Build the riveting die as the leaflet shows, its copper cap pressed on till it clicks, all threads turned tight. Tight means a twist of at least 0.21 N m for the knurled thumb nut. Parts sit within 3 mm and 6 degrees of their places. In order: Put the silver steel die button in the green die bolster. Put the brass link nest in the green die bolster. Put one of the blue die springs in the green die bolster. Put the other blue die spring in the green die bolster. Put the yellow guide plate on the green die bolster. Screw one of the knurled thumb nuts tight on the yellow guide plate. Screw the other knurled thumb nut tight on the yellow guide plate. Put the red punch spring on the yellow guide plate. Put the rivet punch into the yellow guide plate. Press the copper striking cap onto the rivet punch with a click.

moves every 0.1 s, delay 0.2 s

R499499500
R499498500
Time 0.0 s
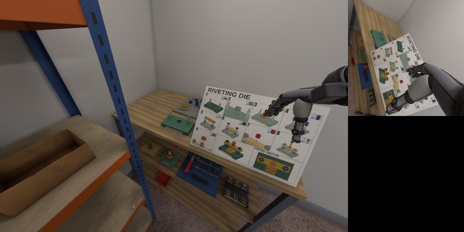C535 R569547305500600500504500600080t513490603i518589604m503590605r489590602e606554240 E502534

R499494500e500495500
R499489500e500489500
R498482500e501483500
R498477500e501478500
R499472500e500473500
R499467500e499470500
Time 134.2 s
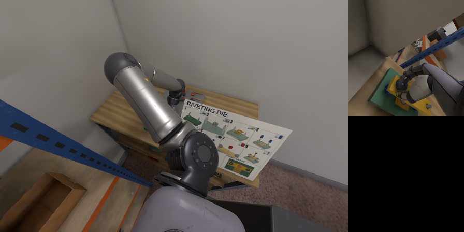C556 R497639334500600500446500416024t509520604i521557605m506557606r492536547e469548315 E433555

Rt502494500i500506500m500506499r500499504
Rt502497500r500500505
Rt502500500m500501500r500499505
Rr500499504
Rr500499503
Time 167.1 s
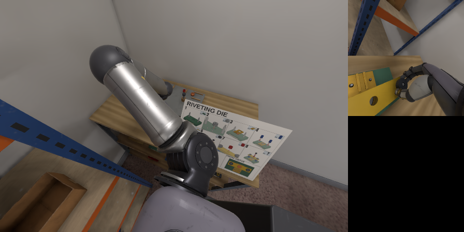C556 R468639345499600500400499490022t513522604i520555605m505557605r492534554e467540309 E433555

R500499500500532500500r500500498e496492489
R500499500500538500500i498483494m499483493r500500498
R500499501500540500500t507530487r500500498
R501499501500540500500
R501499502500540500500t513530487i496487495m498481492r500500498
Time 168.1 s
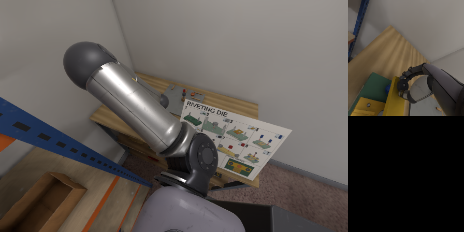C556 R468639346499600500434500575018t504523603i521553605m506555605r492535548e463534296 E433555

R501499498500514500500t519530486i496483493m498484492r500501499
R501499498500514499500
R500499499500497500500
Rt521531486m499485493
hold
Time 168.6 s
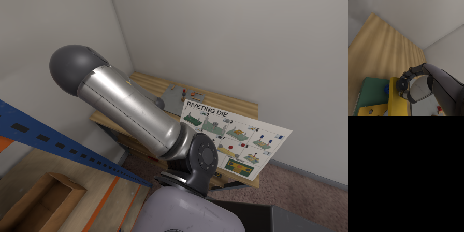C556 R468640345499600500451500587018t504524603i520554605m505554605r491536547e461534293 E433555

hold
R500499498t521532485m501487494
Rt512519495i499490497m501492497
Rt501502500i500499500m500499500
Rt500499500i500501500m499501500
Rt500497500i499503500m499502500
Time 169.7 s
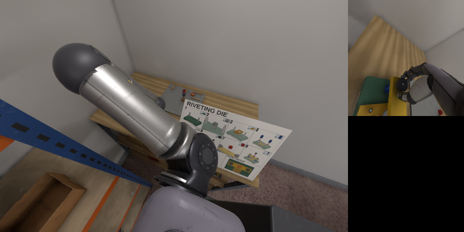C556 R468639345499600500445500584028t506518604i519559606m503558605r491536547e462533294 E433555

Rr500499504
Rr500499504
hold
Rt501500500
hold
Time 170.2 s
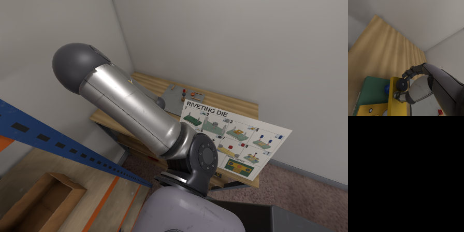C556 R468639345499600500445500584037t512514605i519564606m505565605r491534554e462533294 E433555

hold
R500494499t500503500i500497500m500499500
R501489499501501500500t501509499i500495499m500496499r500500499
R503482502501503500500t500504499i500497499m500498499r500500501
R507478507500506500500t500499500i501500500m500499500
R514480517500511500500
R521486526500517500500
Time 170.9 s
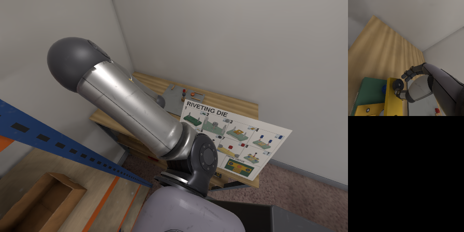C556 R469634347499600500448499586029t513519604i519561605m505562604r491534555e465529293 E433555

R526493533500520500500t500499500e511499515
R529498537500522499500e509504520
R531502540500523499500
R533504543501523499500
R536506545501522500500
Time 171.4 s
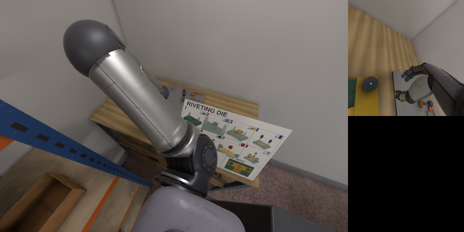C556 R479631359499600500472500596033t513516604i520562606m505563605r491534556e470527297 E433555

R539507548501521500500
R539507549500519500500
R540507550500518499500
R539506550500515499500
R540506550501513499500
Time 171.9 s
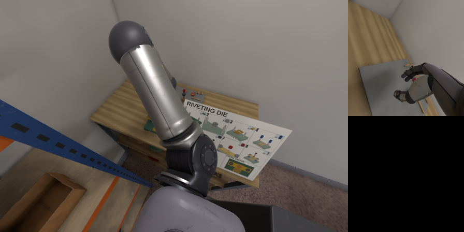C556 R496634381499600500505500600033t513516604i520562606m505563605r491534556e480531313 E433555

R539507550501511500500
R539508549501509500500
R537512547501506500500
R534517543
R526521532501502500500
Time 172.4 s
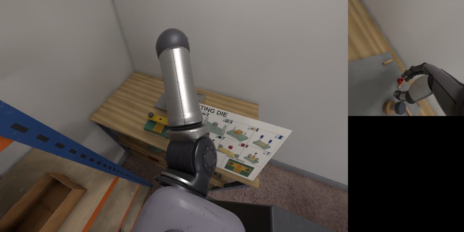C556 R515639406500600500524500597033t513516604i520562606m505563605r491534556e506542330 E433555

R516522521
R507519510
R502514503
R500509500
R500506499
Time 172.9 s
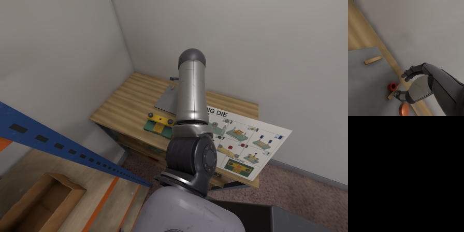C556 R522648415500600500526500597033t513516604i520562606m505563605r491534556e516554334 E433555

R500503499
hold
hold
hold
R498504499t500501500i500499500m500499500
R497509499500499500500
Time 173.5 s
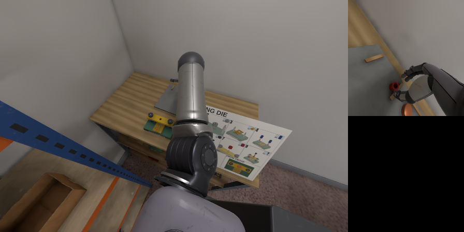C556 R522650415500600500525500597033t513516604i520562606m505563605r491534556e516557335 E433555

R498513499
R499514499
R500512499
R500509498
hold
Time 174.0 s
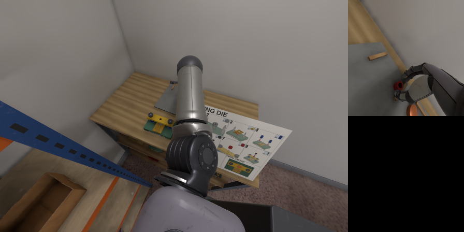C556 R522655415500600500525500597031t513517604i520561606m505562605r491534556e515561336 E433555

hold
R499499499
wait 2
Rt500504500i500495500m500496500
Rt500505500i500494500m500495500
Ri500494500
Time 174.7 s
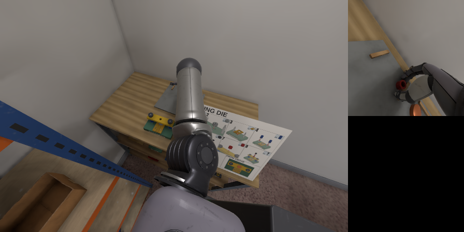C556 R522657415500600500525500597031t513517604i520561606m505562605r491534556e515563336 E433555

Rt500504500i500494500m500495500
Rt500504500i500494500m500495500
Rt500504500i500493500m500495500
Rt500504500m500495500
Rt500499500i499499499m500495500
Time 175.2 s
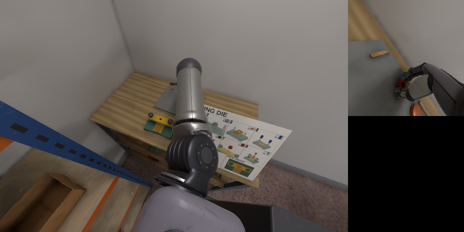C556 R522657415500600500525500597017t513523605i521552606m505554605r491534556e515563336 E433555

R500499499t500502500i499496499m500499500
Rt501508498i499494498m500499499r500500499
Rt501513497i499492498m500498498r500500497
Rt501511497i499494498
R500498499
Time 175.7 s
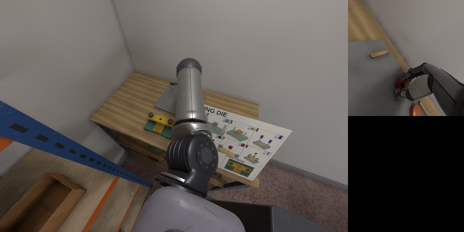C556 R522657415500600500525500597015t513523605i521550606m505551605r491534555e515563336 E433555

R500494498m500497499r500500498
R499488498i498493498r500500498
R499478497r500500498
R498469495500502500500r500500498e503474494
R493462487500507500500t502510497r500500498
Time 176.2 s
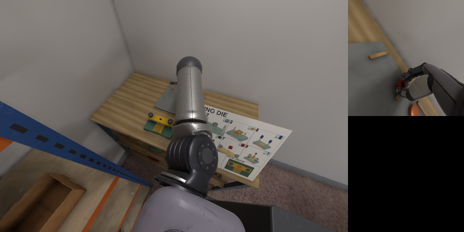C556 R522654415500600500525500597014t512524604i521550606m505552605r491534552e515561336 E433555

R488460478500513500500m500496498r500501498
R484465469500518500500t502511497i498492497r500501498
R482473463500521500500t502512497m500495498
R481483461500523499500r500501498
R480489461499523499500
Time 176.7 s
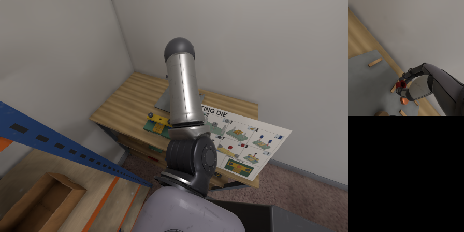C556 R517639407499600501540500592013t512524604i520550606m505551605r491535549e506546331 E433555

R480492461499523500500r500501499
R480493460499523500500
R480493460500523500500
R480493460500523500500e472492477
R479493461500523500500e477492477
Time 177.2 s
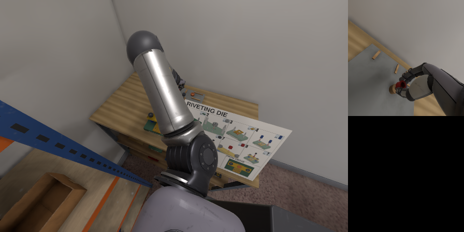C556 R509634390500600501569500572013t512524604i520550606m505551605r491536547e485538321 E433555

R480494461499523500500
R480494461499522500500
R480493461499522500500
R480493461499522500500
R480493461500523500500
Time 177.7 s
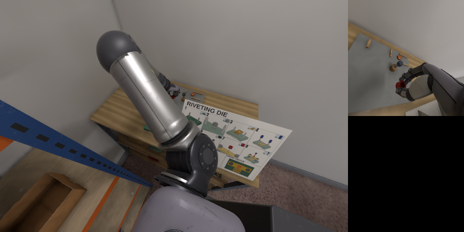C556 R499631372500600501591500540013t512524604i520550606m505551605r491536547e472534308 E433555

R480493461500523500500
R480493461499523500500e492493482
R480494461499522500500e494493484
R481496461499522500500
R481500462500522500500
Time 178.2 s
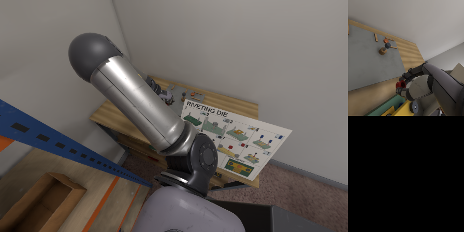C556 R491629356500600501600500510013t512524604i520550606m505551605r491536547e467532300 E433555

R482504464500521500500
R485510471499517500500
R490515479499512500500
R495516489
R498515495
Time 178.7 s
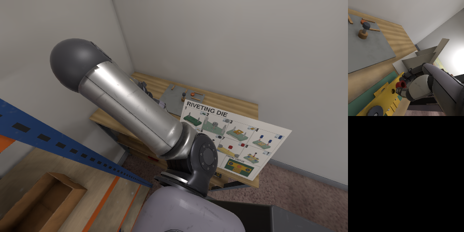C556 R483631341501600501597499477013t512524604i520550606m505551605r491536547e463532294 E433555

R499511498
R500507498
hold
hold
hold
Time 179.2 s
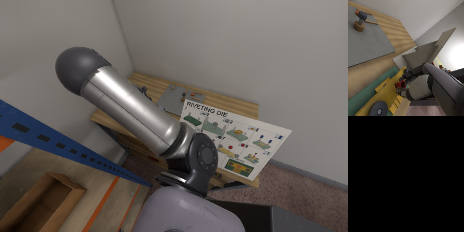C556 R483636339501600500597499475013t512524604i520550606m505551605r491536547e461535295 E433555

R501500499501500499500
R501501499503501498500
R501502499503501497500
R501503499503500498500
hold
R501502499501500499500
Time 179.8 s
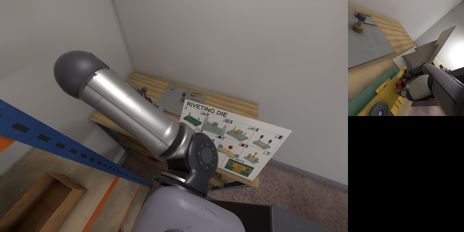C556 R483637339503600503597498475013t512524604i520550606m505551605r491536547e460537295 E433555

R500502499
R500503499
R500503499
hold
R500501499
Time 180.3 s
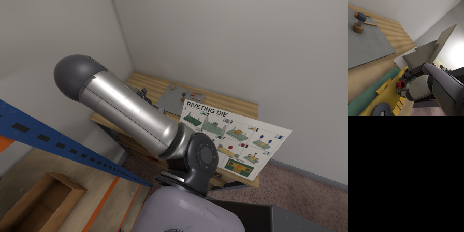C556 R483639340504600504597497475013t512524604i520550606m505551605r491536547e459538294 E433555

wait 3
Rt502510497i499495498m500497499
R500499499t501503500i500498500m500499500
Rt500499500i500501500m500501500
Rt500498500i500502500m500502500
Rt500497500i499503500m500503500
Rt500496500i500504500m500504500
Rt500495500i500509499m500506500r500499504
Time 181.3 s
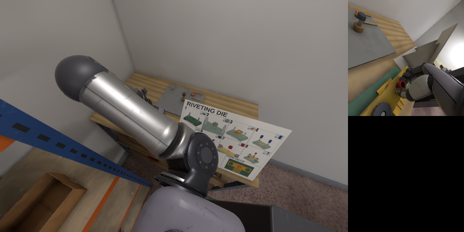C556 R483639340504600504597497475017t512522605i520552606m505553605r491536547e459539295 E433555

Rt500498500i500507499r500498505
Rr500498506
Rt501499500i500502500m500503500r500499505
R500495499t501497500i500503500m500504500
R500489500
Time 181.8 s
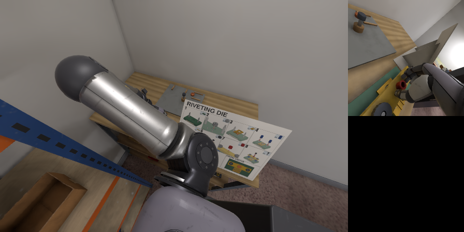C556 R483639340504600504597497475028t512519605i520560605m505559605r491534552e459539295 E433555

R503481503t500498500
R508475509e512485501
R517475523
R527480537499500501500
R534487548r500500501
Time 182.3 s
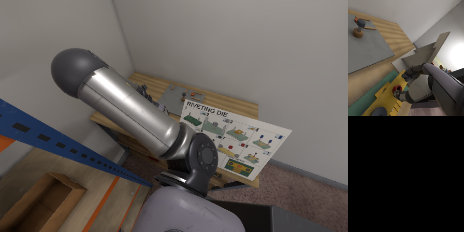C556 R485632342504600504597497475034t513516605i520563605m505563605r491534555e461535294 E433555

R537492552499500501500
R538495553499500501500
R539496553e529514541
R539497553500500501500
R539498553500500501500
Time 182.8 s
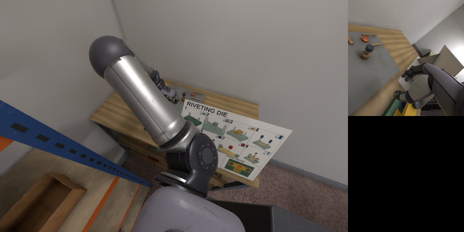C556 R501627366502600501597498475034t513516605i520563605m505563605r491534556e472537311 E433555

R538502552499500501500
R535507549
R528513539500499501500
R519518526
R509519513
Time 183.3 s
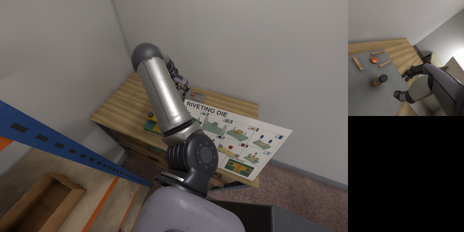C556 R516629387501600499597499474034t513516605i520563605m505563605r491534556e484546325 E433555

R503516504
R500511500
R500507499
R500504499
hold
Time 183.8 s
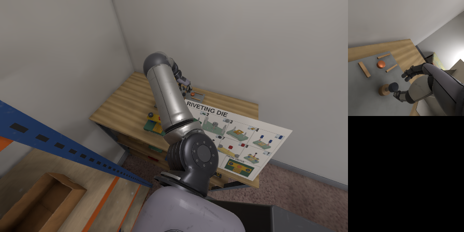C556 R520636392500600500597500475034t513516605i520563605m505563605r491534556e489556331 E433555

hold
hold
R499502498
R499506498500500501500
R499511498
R500513499
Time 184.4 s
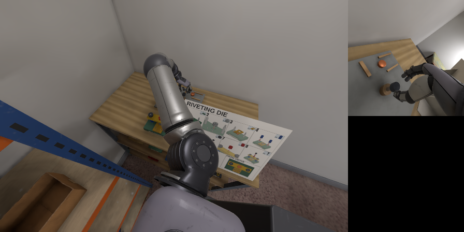C556 R520638392500600500597500475034t513516605i520563605m505563605r491534556e489557331 E433555

R500513499
R500511499
R500508499
R500505499
hold
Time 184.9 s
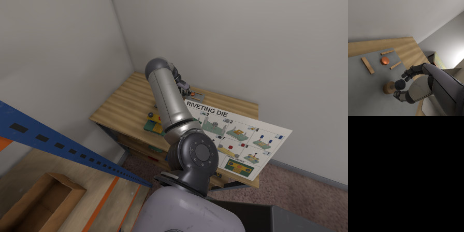C556 R520643392500600500597500475034t513516605i520563605m505563605r491534556e489561332 E433555

hold
hold
Rt500505500i500496500m500496500
Ri500495500m500495500
Rt500505500i500495500
Rt500505500i500495500m500495500
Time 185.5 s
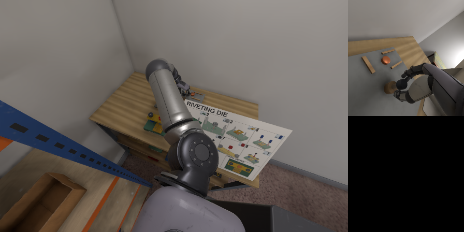C556 R520644392499600500597500475028t513519605i520560605m505560605r491534556e489562332 E433555

Rt500505500i500495500m500495500
Ri500495500m500495500
Rt500499500i500497500m500495500
Rt500504499m500499500
Rt501512496i499496498m500497498r500500498
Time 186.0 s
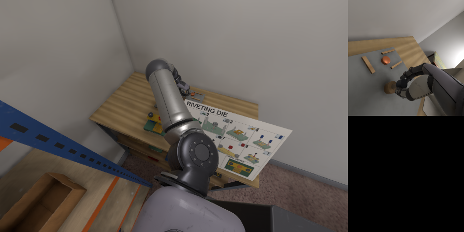C556 R520644392499600500597500475019t513522605i520554606m505554605r491534556e489562332 E433555

Rt501519494i499494498m500495497
Ri499493497m500493496r500500497
R500494499i499491498
R500488498m499492497r500500498
R500478498t502516495r500500498
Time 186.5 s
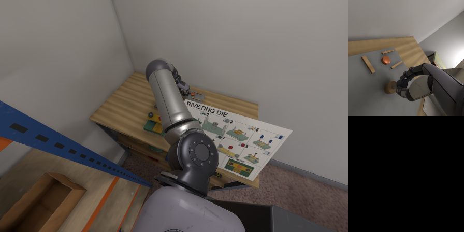C556 R520644392499600500597501475017t513525604i520554605m506554605r491534553e489562332 E433555

R499470496r500500498
R492464488500501500500
R485462477500502500500i498492497r500500498e488462482
R476464465500503500500e482458475
R470469456500503500500e478459469
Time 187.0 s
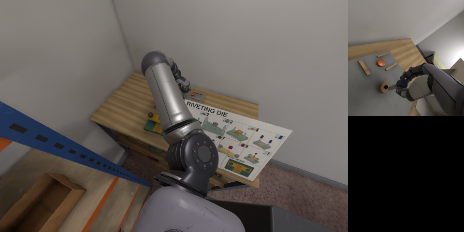C556 R518633390499600500597501475017t513525604i521554606m505554605r491534551e488554330 E433555

R466474450500504500500r500501498e475463465
R465478448500504500500e475468462
R465480448500504500500e477472461
R464481448499504500500e480475460
R464481447499504500500r500501499e483477459
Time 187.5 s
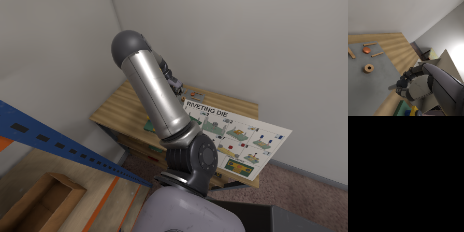C556 R504621371499600501595501470017t513525604i520554605m505554605r491535548e478536315 E433555

R464483447499504500500e485480458
R465487448499504500500e487484459
R467493451499504500500e488489464
R474503462500503500500e489496476
R482512475e491502488
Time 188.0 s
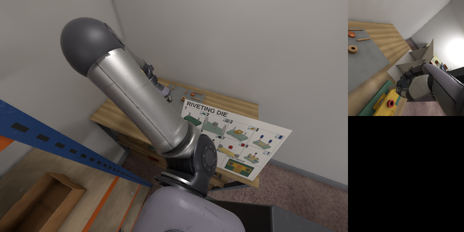C556 R489614348499600501593501464017t513525604i520554605m505554605r491536547e470526296 E433555

R491516487499501500500
R496514494499501500500
R499510498
R500506499
R500503498
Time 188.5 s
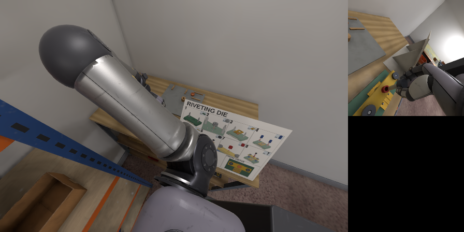C556 R483619339499600500592501462017t513525604i520554605m505554605r491536547e467526290 E433555

hold
hold
hold
R500501499501500499500
R500503499
R500505499502499499500
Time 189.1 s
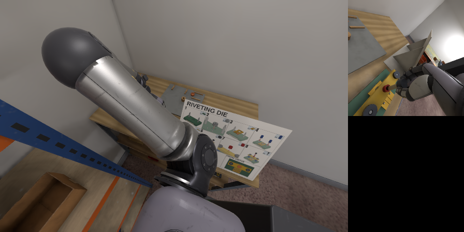C556 R483621339499600500592501462017t513525604i520554605m505554605r491536547e466527291 E433555

R500506499
R500508499
R500509499500500500500
R500511499
R500511499
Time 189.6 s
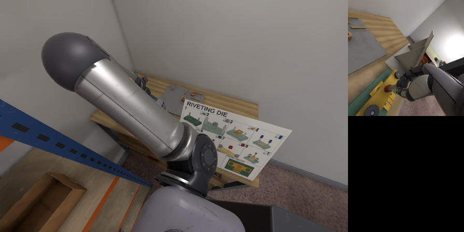C556 R483623340500600502593500462017t513525604i520554605m505554605r491536547e464529291 E433555

R500513499
R501514499
R500515499
R500514499
R500512498
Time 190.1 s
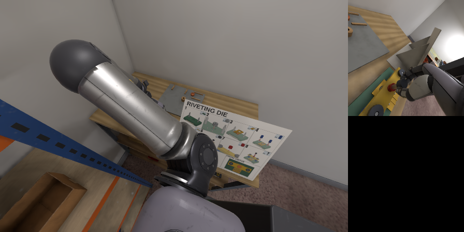C556 R483629340500600502593500462017t513525604i520554605m505554605r491536547e463532294 E433555

R500510498
R500507499
R500505499
hold
hold
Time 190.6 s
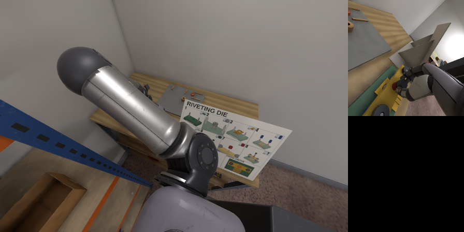C556 R483635340501600502593500462017t513525604i520554605m505554605r491536547e461536296 E433555

hold
Rt501512497i499493498m500495498
Rt500504499i500498499m500498499
Rt500499500i500501500m500501500
Rt500498500i500502500m500502500
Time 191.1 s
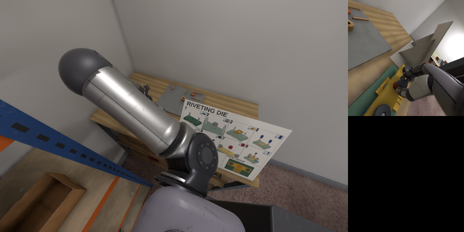C556 R483636340500600502593500462017t513525604i520554605m505554605r491536547e461536296 E433555

Rt500497500i500503500m500503500
Rt500496500i500504500m500504500
Rt500496500i500505500m500504500r500499504
Rm500504500
Rt500499500i500501500m500501500r500500505
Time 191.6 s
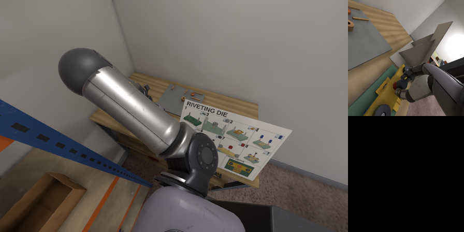C556 R483636340500600502593500462025t512520604i520558605m505558605r491536547e461536296 E433555

R500496499t500494500i500505500m500506500r500499505
R500491499
R502485501500498500500
R504480503500495500500r500500501
R508481508500489500500
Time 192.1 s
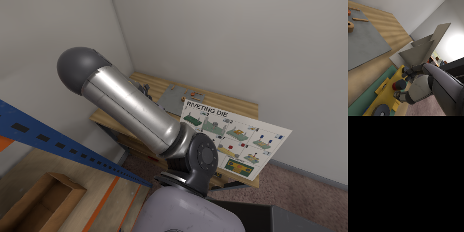C556 R483633340500600502593500463039t512514604i520565605m505565605r491534554e462535295 E433555

R513485513500483500500r500500501
R516491518500480500500e508492502
R517496520500478500500e508494505
R518499520500477499500
R518501519500477499500
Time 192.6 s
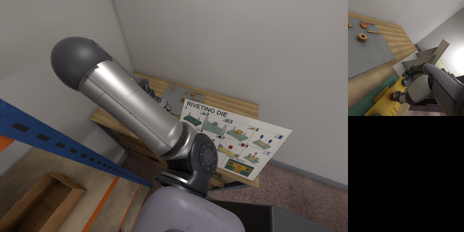C556 R488628346499600502599501486040t512513604i520565605m505566605r491534555e465530295 E433555

R517501519500477500500
R517503519500477500500
R517503520500477500500
R517504520501477500500
R517504520501477500500
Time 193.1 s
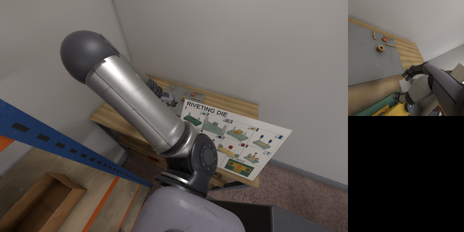C556 R495629355499600501598500519040t512513604i520565605m505566605r491534556e467530297 E433555

R517504520500478500500
R518504519500478499500
R518504520500477500500
R518504520501477500500
R517503520501477500500
